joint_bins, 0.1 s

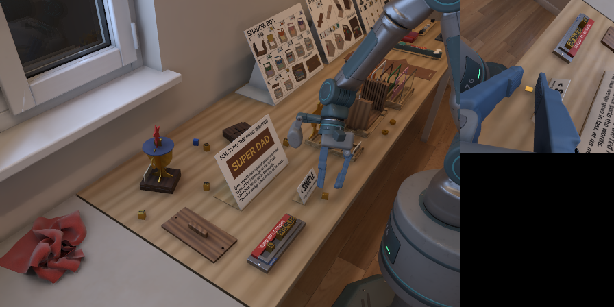R joints 25 18 136 47 53 33, 373 1 61, 5 62 -78, 100 -10 -2, 27. Torso joints 34. Base. Camera 472 854 785, 15 -79 -60, -98 -18 -1

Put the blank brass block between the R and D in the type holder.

128 128 128 128 128 128 77 128 128 128 128
